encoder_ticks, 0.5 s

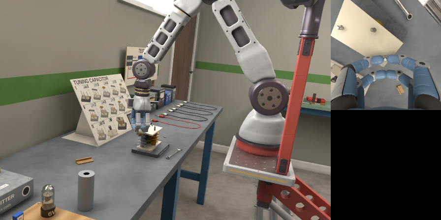R joints -6 29 121 0 29 -122, 706 47 93, 1 0 -100, -61 79 0, 5, tips 18 -11 130, 18 10 130, -18 6 129, -18 -6 129. Torso joints 482. Base. Camera 282 1070 442, 29 -93 -22, -94 -32 9
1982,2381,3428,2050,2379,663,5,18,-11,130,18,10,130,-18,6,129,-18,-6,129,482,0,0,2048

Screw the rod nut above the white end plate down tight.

2006,2383,3427,2046,2377,1277,0,18,-7,129,18,1,126,-18,-1,126,-18,0,126,482,0,0,2048
